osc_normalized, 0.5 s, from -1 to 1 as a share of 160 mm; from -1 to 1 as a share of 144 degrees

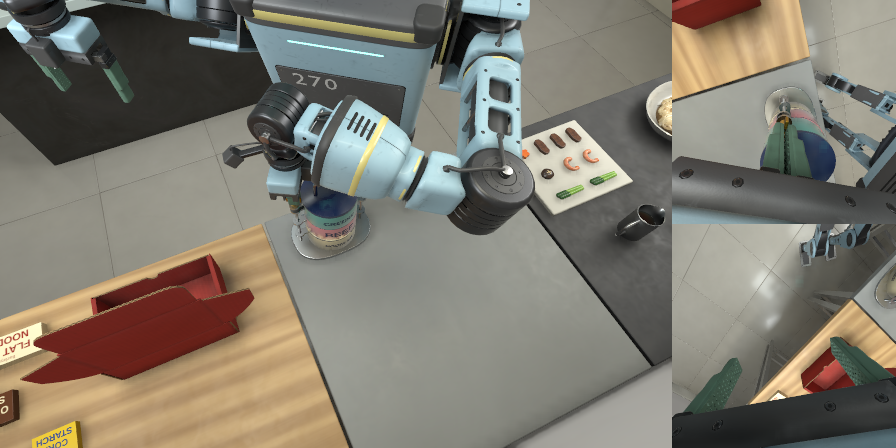R 309 -379 339, 0 0 -100, 0 100 0, 110. L 351 -27 192, 0 0 -100, -99 -14 0, 3. Base. Camera 719 149 817, -46 -12 -88, -24 97 -1

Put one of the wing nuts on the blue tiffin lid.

[0.000, 0.000, 0.000, 0.000, 0.000, 0.000, -1.00, -0.003, -0.001, -0.001, 0.000, 0.000, -0.002, 0.36, 0.000, 0.000, 0.000]
